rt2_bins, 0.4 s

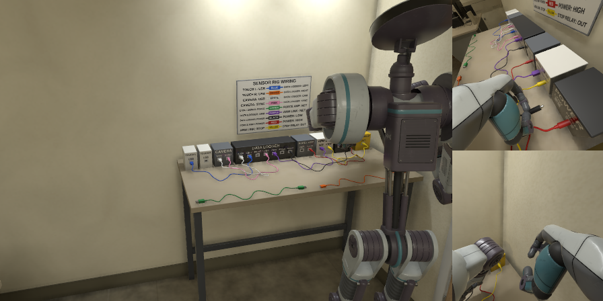R 633 -262 327, 48 20 -85, 74 -62 27, 11, tips 24 36 133, 26 81 135, 9 54 93. L 814 -96 61, 32 -18 -93, 26 -93 27, 0, tips 24 -46 134, 29 -65 136, 9 -56 79. Base. Camera -1170 530 817, 93 4 -36, 3 -100 -2

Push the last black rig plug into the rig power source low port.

0 128 128 128 128 128 128 231 128 128 128 128 128 128 128 128 128 128 128 128 128 128 128 255 128 130 129 127 125 130 128 128 128 128 128 128
